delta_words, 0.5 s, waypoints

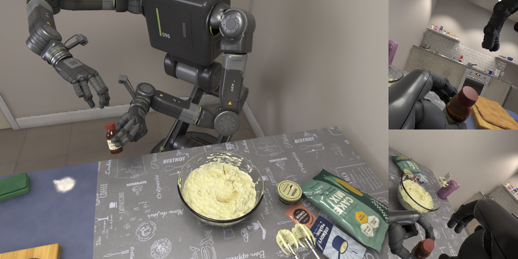R -276 510 644, 25 91 -34, 78 -40 -48, 42, tips 15 18 124, 24 75 125, 6 75 125, -10 40 66, -22 39 59. L -242 620 606, -61 30 -73, -60 42 68, 30, tips 15 -22 124, 24 -66 125, 6 -68 125, -10 -43 56, -22 -41 51. Camera 780, 0 69 72, 100 1 0

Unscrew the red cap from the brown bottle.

R right 21 down 44 near 6 tipnear 3 cw 3 tipleft 5 close 11t501511498i499495500m500495499r500500499l500500500 L right 0 close 15t505465487i497517494m500518493r500500500l501501501
